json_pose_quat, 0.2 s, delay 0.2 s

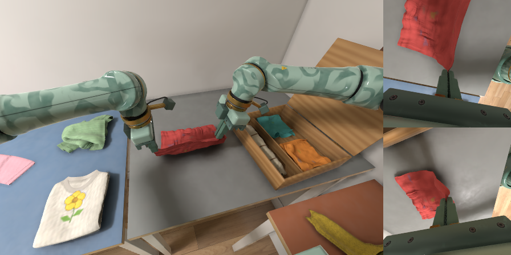R 481 -195 122, 1 28 -96, -100 2 -1, 2. L 478 23 123, 0 -12 -99, -100 -1 0, 2. Base. Head -14 46. Camera 174 -20 503, 68 -17 -72, -25 -97 0
{"right": {"position": [0.481, -0.195, 0.122], "rotation": [0.103, -0.695, 0.705, 0.095], "gripper": 0.002}, "left": {"position": [0.478, 0.023, 0.123], "rotation": [0.041, 0.708, -0.704, 0.043], "gripper": 0.002}, "base": [0.000, 0.000, 0.000], "head": [-0.251, 0.798]}

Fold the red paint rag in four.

{"right": {"position": [0.467, -0.196, 0.121], "rotation": [0.098, -0.697, 0.703, 0.099], "gripper": 0.004}, "left": {"position": [0.465, 0.021, 0.122], "rotation": [0.044, 0.707, -0.705, 0.038], "gripper": 0.004}, "head": [-0.248, 0.799]}
